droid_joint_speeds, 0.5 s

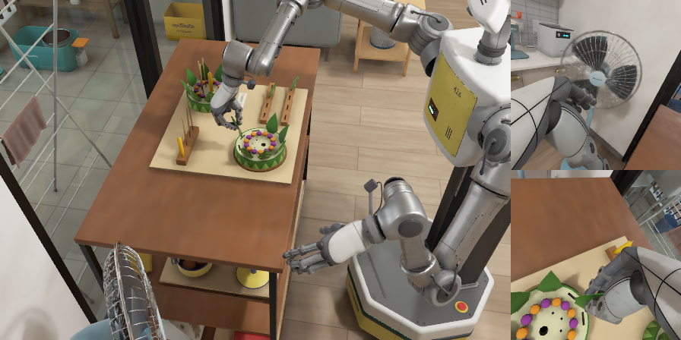R joints 97 55 -97 95 92 -62 50, 700 -194 148, -36 -6 -93, 92 16 -37, 3, tips 17 41 134, 26 60 136, 7 61 135, -10 43 70. L joints 24 24 14 137 25 -100 67, 601 341 228, 50 -53 -68, -78 -62 -9, 104, tips 9 10 133, 25 -112 135, 7 -113 135, -11 -113 131. Torso joints 691. Camera 793 961 1155, -9 -68 -73, -99 16 -3

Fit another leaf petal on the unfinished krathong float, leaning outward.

[-0.04, -0.11, -0.07, -0.06, -0.07, 0.05, 0.26, 1.00, 0.000, 0.000, 0.000, 0.000, 0.000, 0.000, 0.000, 0.000, 0.000, 0.000, 0.000, 0.000, 0.00, 0.00, 0.00, 0.00, 0.00, 0.00, 0.00, 0.00, 0.000, 0.000, 0.000, 0.000, 0.000, 0.000, 0.000, 0.000, 0.000, 0.000, 0.000, 0.000, 0.000]
